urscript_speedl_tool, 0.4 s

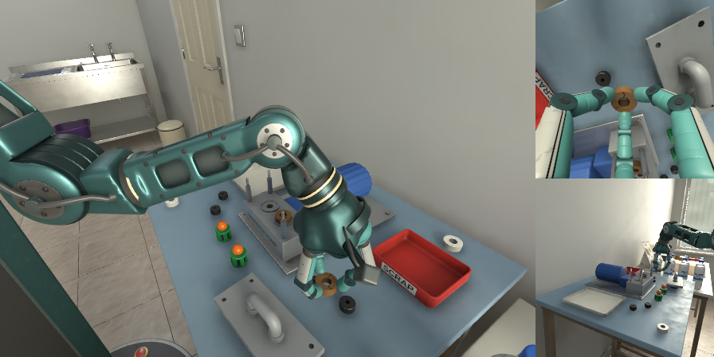R 66 356 274, -1 100 0, -95 -1 31, 28, tips 0 -23 152, 19 11 152, -19 11 152. Base. Camera 435, -3 52 85, 100 6 0

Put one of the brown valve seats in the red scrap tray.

speedl(in_tool([-0.001, 0.000, 0.024, 0.00, 0.00, 0.00]), a=5)
rq_move(232)
set_thumb([0.000, 0.000, 0.000])
set_index([0.000, 0.000, 0.000])
set_middle([0.000, 0.000, 0.000])
set_base([0.000, 0.000, 0.000])
